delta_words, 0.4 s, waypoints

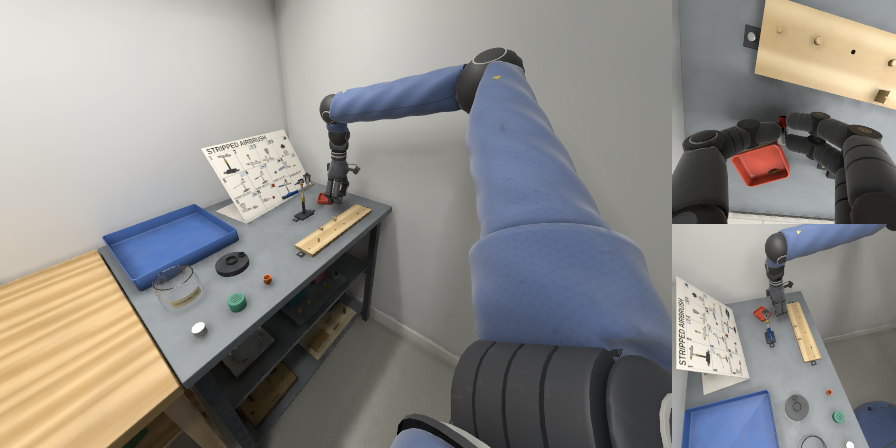R 10 429 854, 0 100 0, -46 0 -89, 5, tips 0 -15 158, 15 12 159, -15 13 160. Base. Camera 465, 0 54 84, 100 0 0

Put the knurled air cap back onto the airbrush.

R left 33 up 44 away 14 ccw 39 close 5t500506496i500496498m500493497 B500500500
